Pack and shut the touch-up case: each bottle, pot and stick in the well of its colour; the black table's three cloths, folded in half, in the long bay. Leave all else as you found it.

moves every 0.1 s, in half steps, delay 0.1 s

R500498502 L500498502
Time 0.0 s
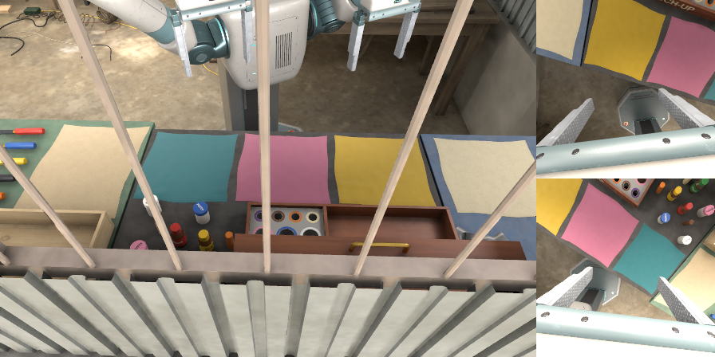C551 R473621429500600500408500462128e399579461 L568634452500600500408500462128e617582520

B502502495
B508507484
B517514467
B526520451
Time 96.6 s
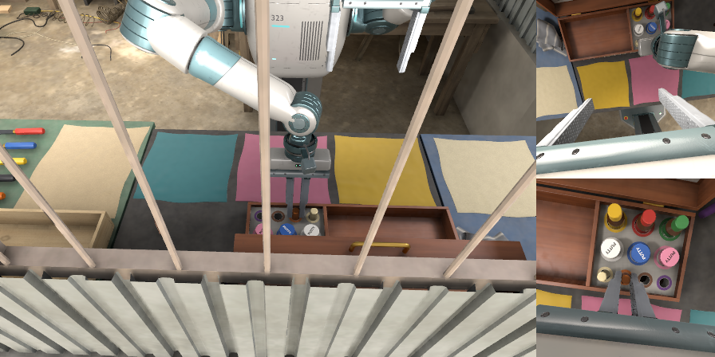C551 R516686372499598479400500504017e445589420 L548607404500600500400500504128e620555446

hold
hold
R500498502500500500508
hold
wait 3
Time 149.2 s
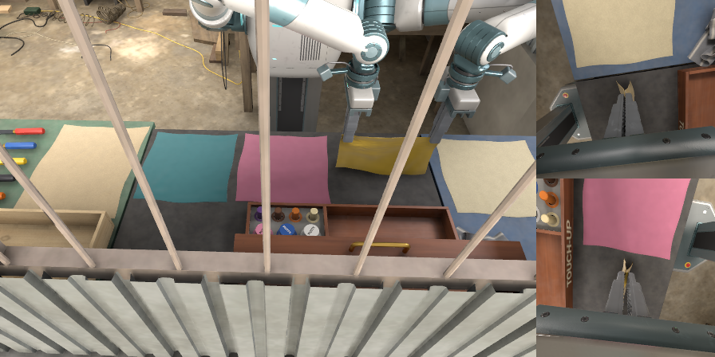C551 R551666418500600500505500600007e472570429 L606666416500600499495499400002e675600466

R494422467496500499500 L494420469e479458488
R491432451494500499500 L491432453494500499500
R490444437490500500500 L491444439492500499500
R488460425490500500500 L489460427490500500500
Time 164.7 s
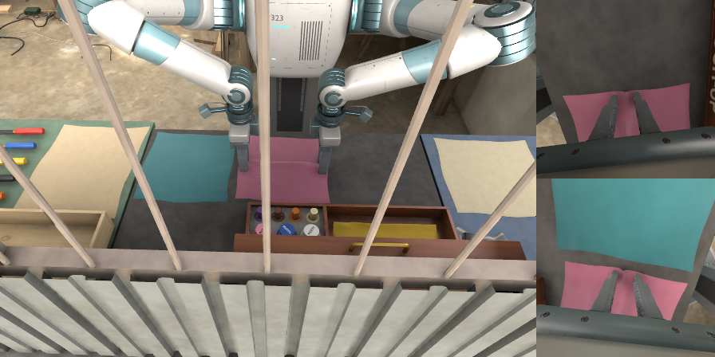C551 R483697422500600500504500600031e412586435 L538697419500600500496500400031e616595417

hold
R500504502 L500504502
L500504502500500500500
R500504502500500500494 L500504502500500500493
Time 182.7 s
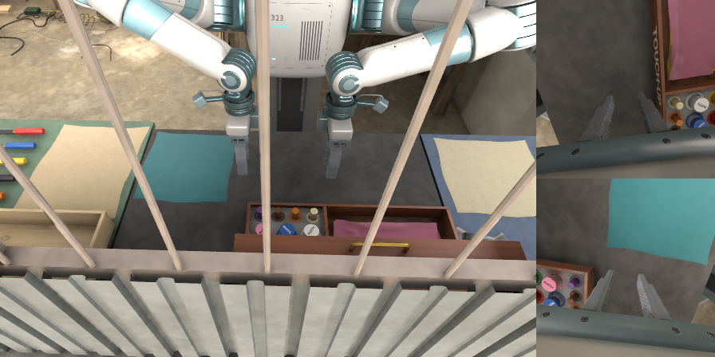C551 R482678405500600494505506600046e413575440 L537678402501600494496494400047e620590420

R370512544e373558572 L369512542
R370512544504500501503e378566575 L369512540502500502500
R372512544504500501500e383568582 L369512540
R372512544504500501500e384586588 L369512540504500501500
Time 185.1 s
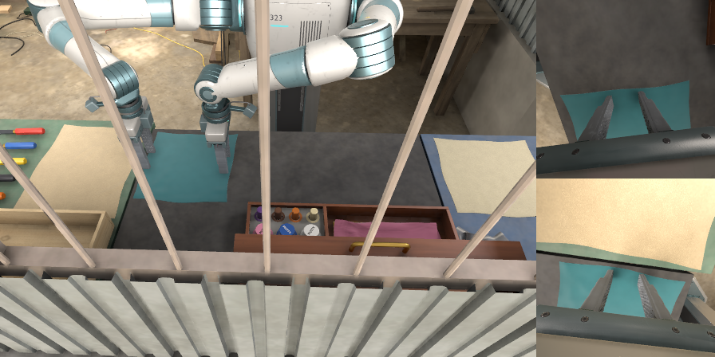C551 R415695427500600500505500600049e360618491 L470695422501600500496500400050e550601414

hold
hold
hold
hold
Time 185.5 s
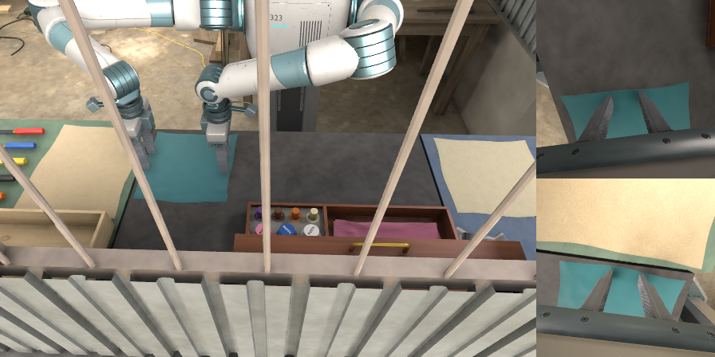C551 R416695427500600500505500600049e360617490 L470695422501600500496500400050e551601414

hold
R502502502 L502504502
R502506502 L502508502
R502512502 L500512502
R502512502 L500512502
R500510502 L500510502
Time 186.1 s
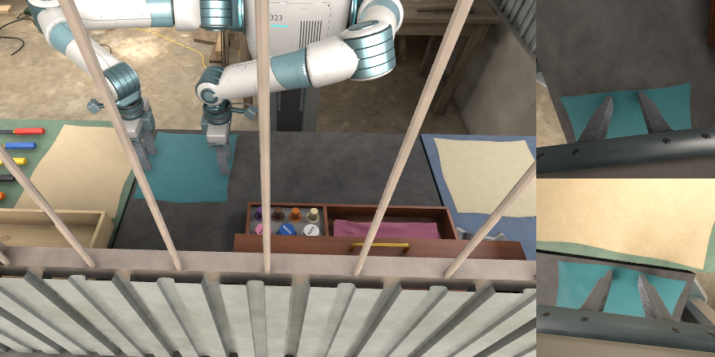C551 R416696427500600500505500600049e360618490 L470696422501600500496500400050e551602414

R500508502 L502508502
hold
hold
R500504502 L502504502
R500504502500500500493 L502504502500500500492
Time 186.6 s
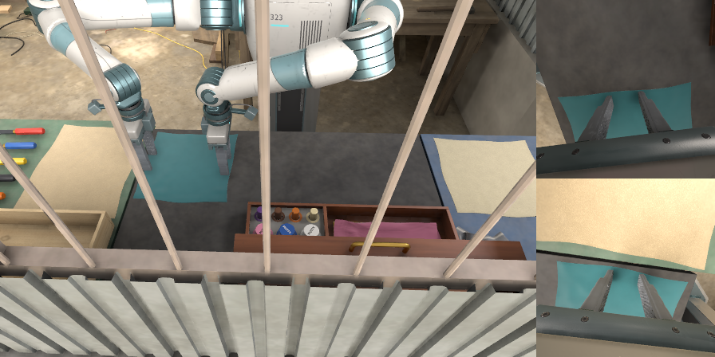C551 R416697427500600500505500600049e360618490 L470697422500600500496500400050e550603414

hold
hold
hold
R500502500500500500493 L502502502500500500494
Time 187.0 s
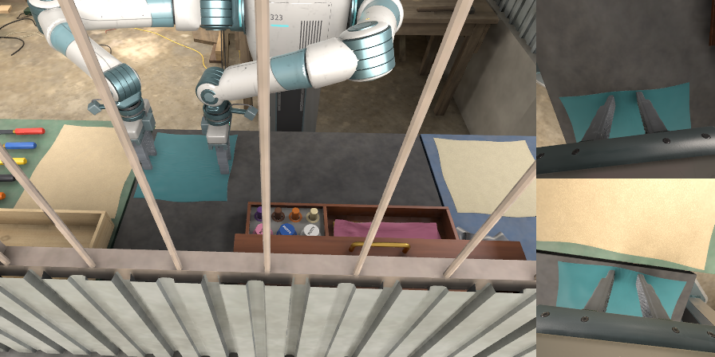C551 R416697427500600500505500600043e360618490 L470697422500600500496500400043e550603414

hold
R502502500500500500494 L502504502500500500493
hold
R502504502500500500493 L502504502500500500494
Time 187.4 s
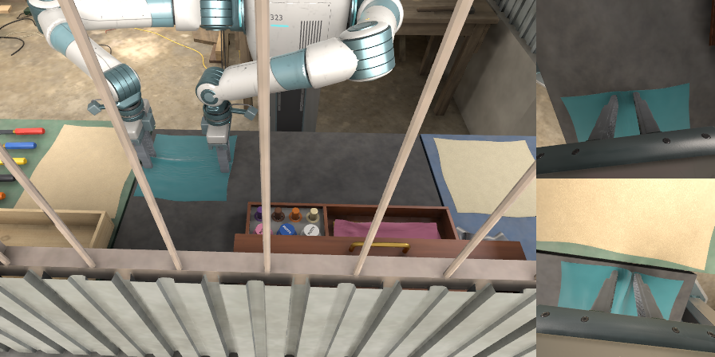C551 R416697427500600500505500600031e360618490 L470697422500600500496500400031e550603414

hold
R500502502500500500494 L502502502500500500493
hold
R500504502500500500493 L502504502500502500493
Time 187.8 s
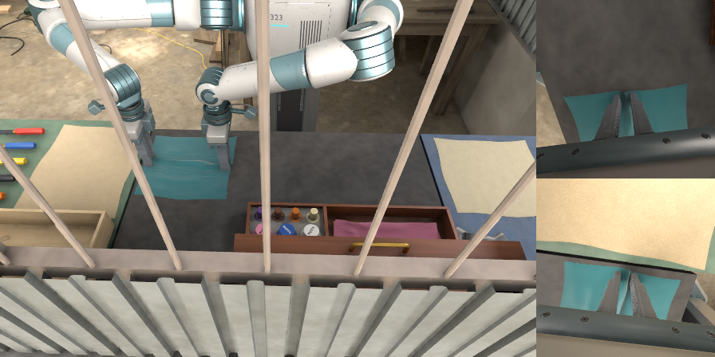C551 R416697427500600500505500600020e360618490 L470697422500600500496500400019e550603414

hold
R500504502500500500493 L502504502500500500494
R500502502500500500493 L502504502500500500494
L504504501500500500495
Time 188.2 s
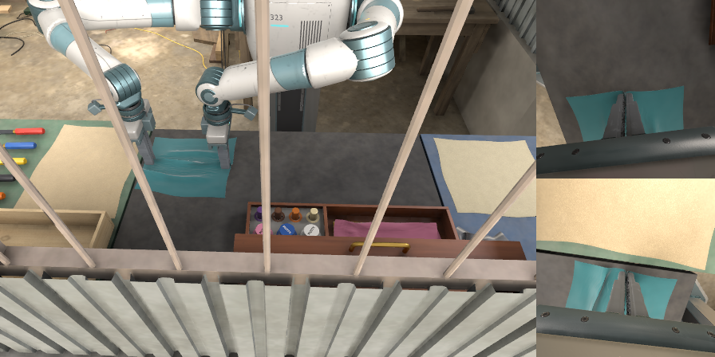C551 R416697427500600500505500600005e360618490 L470697422500600500495500400004e550603414

R501504504
hold
hold
hold
hold
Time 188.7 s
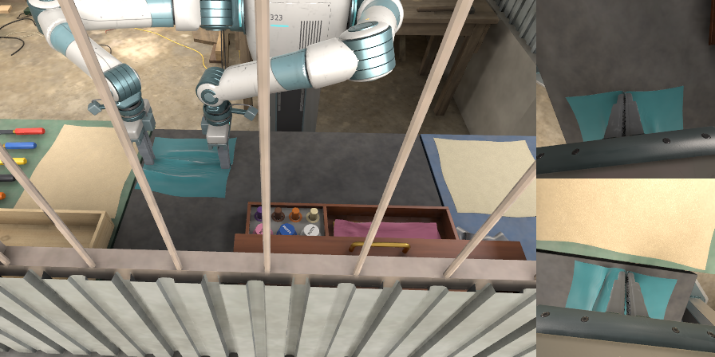C551 R416697427500600500504500600005e360618490 L470697422500600500495500400002e551603414

hold
hold
hold
hold
hold
hold
hold
R501502504
hold
R501504504
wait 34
R501504504500502500497
hold
hold
hold
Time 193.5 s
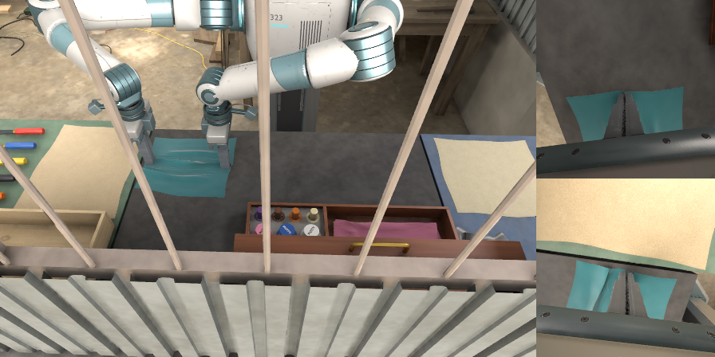C551 R416697427500600499505501600003e360618490 L470697422500600500495500400002e551603414

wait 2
R500498502 L502500502
R500492502 L502494502
R500482502 L502484502
R498468502 L505470503
R500456502 L505456503
R500448502 L505448503
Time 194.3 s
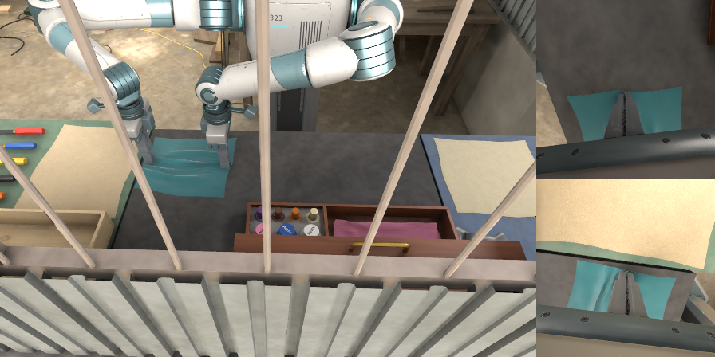C551 R416695427500600500505500600003e360618490 L470695422500600500495500400002e551602414

R502448500 L502448502
R500452500 L502452502
R500460500 L502462502
R500470500 L502472502
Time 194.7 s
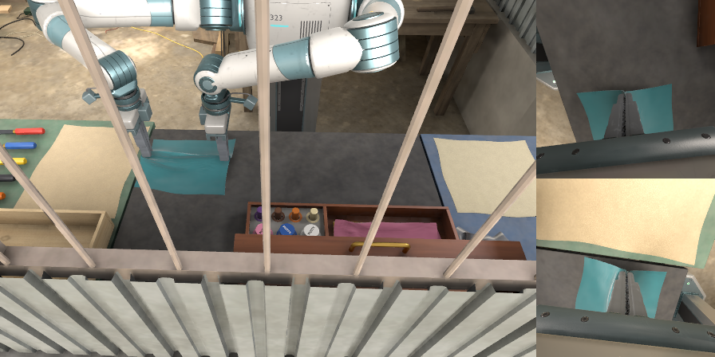C551 R416688427501600500505500600003e360616491 L470688422500600500495500400002e552598415

L504482501
hold
hold
hold
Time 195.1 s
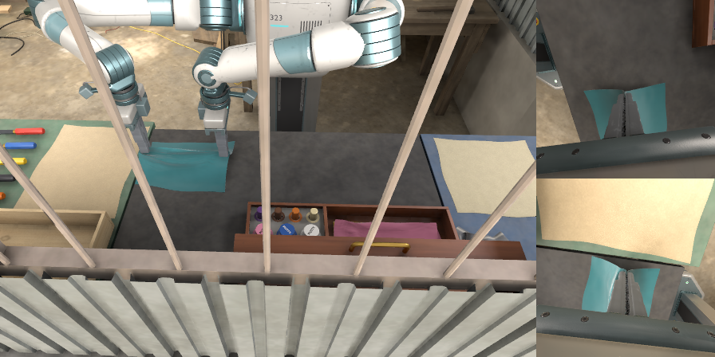C551 R416684426500600500505500600003e360615491 L470684422500600500495500400002e553596415

hold
R500492502 L502494502
R500484502 L502486502
R500472502 L502474502
R502458502 L503460504
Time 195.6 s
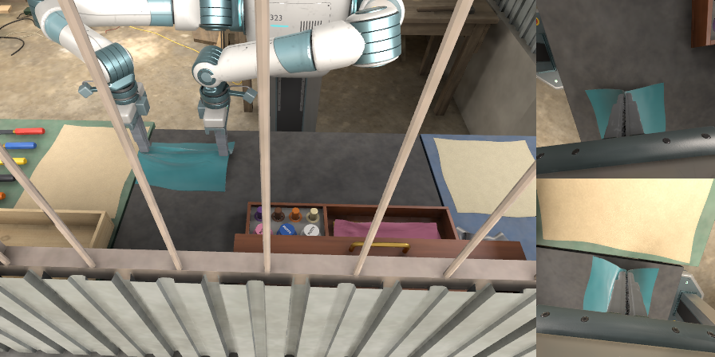C551 R416683426500600500505500600003e360615491 L470683422500600500495500400002e553595416

R502442500 L503442504
R502428500e507470495 L503428504
R504410499500498502500 L505410503
R508396497 L507398505
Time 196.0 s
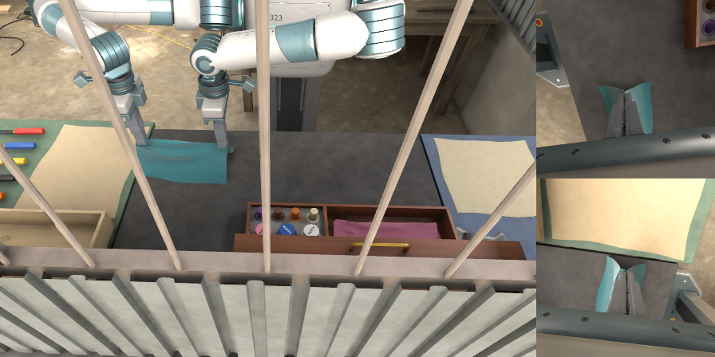C551 R416675426500600499505500600003e361613491 L470675422500600500495500400002e554592417

R521386494 L520388500
R539386489 L538386495
R563398480e535428449 L564398484498500500500
R586416472498500502500e545422435 L587416476e583454507
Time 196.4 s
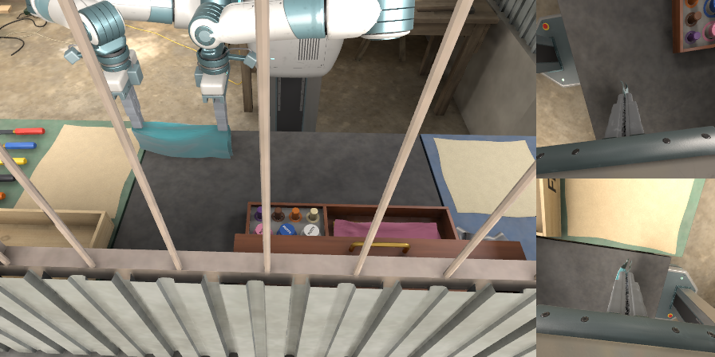C551 R419658425500600500504500600003e363606488 L473659422500600500495500400002e557584419

R606442466496500501500e553426425 L606442470496500501500
R619464464494500501500e559432420 L618464466496500499500
R623482463e564440415 L625482463496500499500
R627494462494500499500e571444412 L627492462496500499500
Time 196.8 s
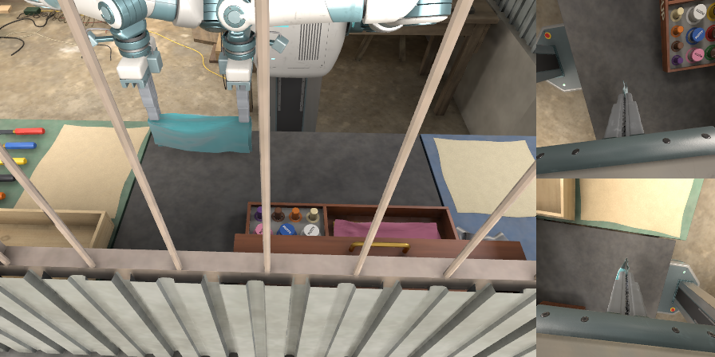C551 R434649419499600498504502600003e370594478 L488650417499600498495498400002e572577420

R629498460494500499500e575450411 L629496462494500499500
R629500462494500499500e581454412 L629498462
R629500462494500499500e588456413 L629498462494500499500
R629500462494500499500e592460416 L629498462
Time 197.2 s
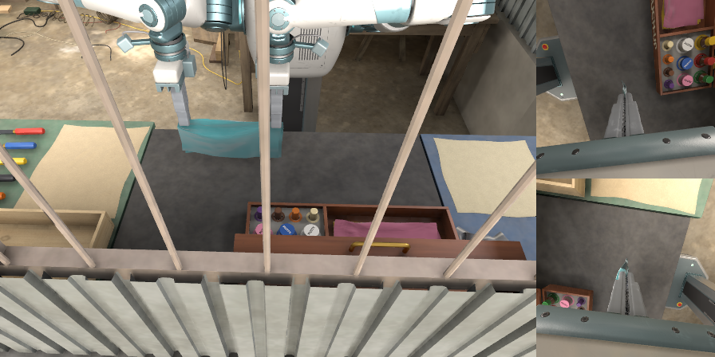C551 R454649413499600495505505600003e382585464 L508649411499600495495495400002e591577420

R629500462494500499500e597464417 L629498462494500499500
R629502462494500499500e601468420 L629498462
R629500460494500499500e606470424 L629496460494500499500
R629500460494500499500e611474427 L629496462494500499500
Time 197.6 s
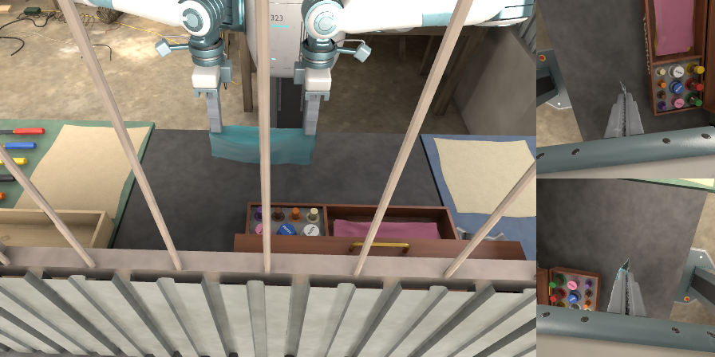C551 R473649407499600492505508600003e396578452 L527649404499600492495492400002e610579422

R629500460494498499500e613478430 L629498462494498499500
R629500460494500499500 L629498462494498499500
R629500460494500499500 L627498462
R629500460494500499500 L627498460494500499500
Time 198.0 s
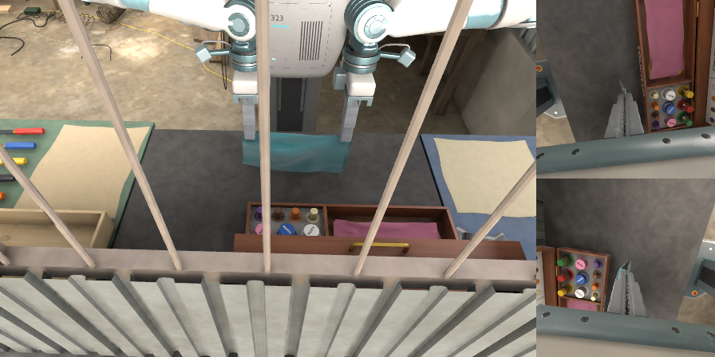C551 R493649401499599490504510599003e413574441 L547649398499599490496489401002e627583427

R627502460494500499500 L627498460
R627502460492498499500e624496455 L627498460493500497500e590532547
R625500459e625498461 L627498458494500499500e582530548
R622500453492500499500 L622498455494500499500
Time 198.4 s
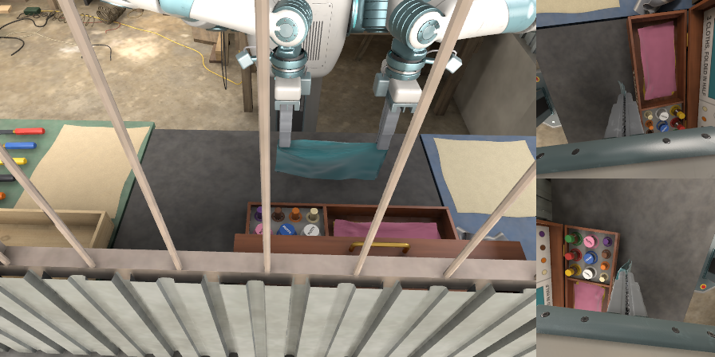C551 R512649394499599487504513599003e431573433 L566649391499599487496487401002e643588434

R615500442492500499500 L618498444492500499500
R609502427490500500500 L609498429489500498500
R593504410488500500500 L594500414487500498500
R579504396486500501500 L579500400487500498500
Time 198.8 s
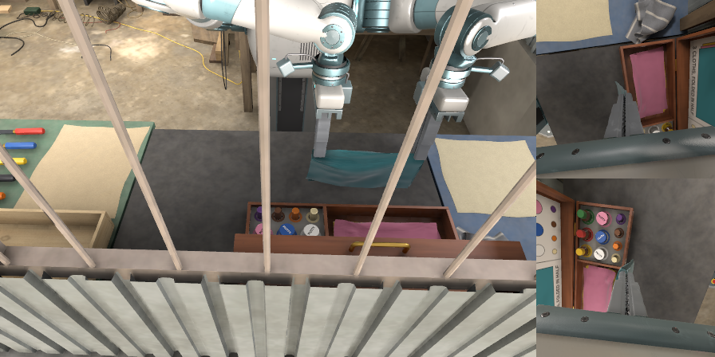C551 R530649385498599484504516599003e450573428 L584649382498599483495483402002e654593441

R560504383484500499500 L561502387486498499500e496518487
R544504376484500499500 L547500378486498499500e482510477
R532504374484500499500 L535502378486500499500
R522506378484500501500 L525502380484500499500
